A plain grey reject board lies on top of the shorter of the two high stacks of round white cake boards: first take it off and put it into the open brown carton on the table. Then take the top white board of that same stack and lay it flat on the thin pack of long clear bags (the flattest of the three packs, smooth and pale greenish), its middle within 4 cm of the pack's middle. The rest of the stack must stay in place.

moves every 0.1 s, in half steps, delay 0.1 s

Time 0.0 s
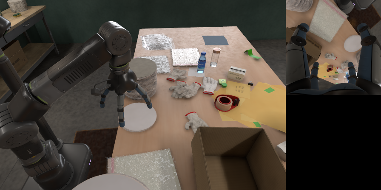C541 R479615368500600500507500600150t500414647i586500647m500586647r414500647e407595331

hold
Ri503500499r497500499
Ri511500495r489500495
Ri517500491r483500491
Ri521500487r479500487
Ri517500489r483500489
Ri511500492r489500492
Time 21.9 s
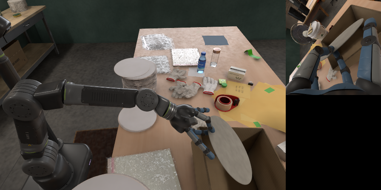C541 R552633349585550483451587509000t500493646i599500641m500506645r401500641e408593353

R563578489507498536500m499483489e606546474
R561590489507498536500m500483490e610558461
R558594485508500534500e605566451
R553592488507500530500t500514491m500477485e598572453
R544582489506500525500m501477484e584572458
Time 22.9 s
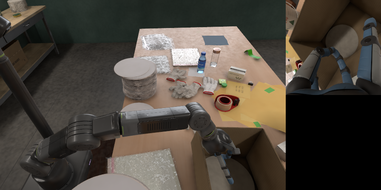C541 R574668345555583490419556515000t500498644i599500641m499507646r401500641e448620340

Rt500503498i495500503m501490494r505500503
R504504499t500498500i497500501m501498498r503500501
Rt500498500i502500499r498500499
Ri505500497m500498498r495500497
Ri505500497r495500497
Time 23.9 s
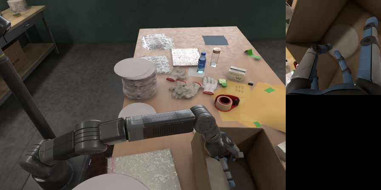C541 R575670345553585490417553516028t500477650i603500639m500521649r397500639e451624340

R458422520499498491500t500474495i508500493r492500493
R450416536499494491500m500516496
R448428561499488491500i505500496m501509497r495500496
R454448582499484491500t500499500m500502499
R458470602499480491500
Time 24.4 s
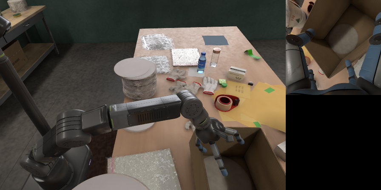C541 R566654351558581491420559512125t500429646i614500629m500571647r386500629e440611340

R462484607499478491500t500501500m500498500
R466492613500476494500
R469498612500476494500
R470500614500476494500
R471500613501476492500
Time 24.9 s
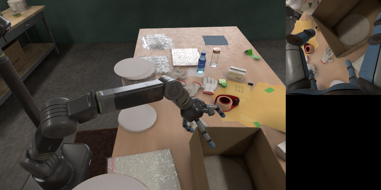C541 R557650375564577501423564498124t500430647i615500629m500570647r385500629e431603344

R470500614503476492500
R470500614503478492500
R468500614503478492500
R469500612502480494500
R470502610502480494500
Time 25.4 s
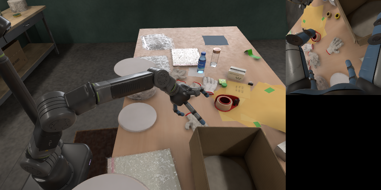C541 R550649402567573514429569485124t500430646i615500629m500570647r385500629e428601349

R468500614503480492500
R468500614503482492500
R466498613503482492500
R467500611503484492500
R465498611503484492500
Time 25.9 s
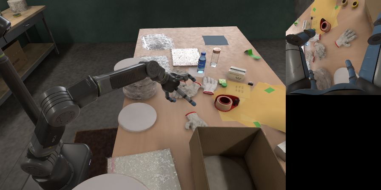C541 R542650429568569525435572476124t500430646i615500629m500570647r385500629e429602355

R464498613504486493500
R466498613504486493500
R464498613504488493500
R465498611504488493500e506514552
R463498610504488493500
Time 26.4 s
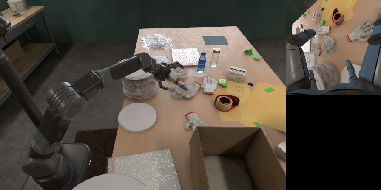C541 R534649455568564535443577471124t500430646i615500629m500570647r385500629e431604364

R464498613504488493500
R464498613504490493500
R464498613504490493500
R463498610504490493500
R463502610504490493500
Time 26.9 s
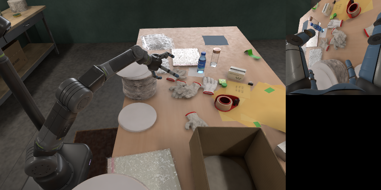C541 R525648481568559543449580469124t500430646i615500629m500570647r385500629e432610378

R465504604504490493500
R470508597502492494500
R473512586501492496500
R475518582501494496500
R477520575503494499500
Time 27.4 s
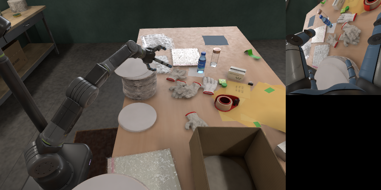C541 R517650506567555549456583467124t500430646i615500629m500570647r385500629e433622396

R480522567
R488516549
R491512533501498498500
R497506516
hold
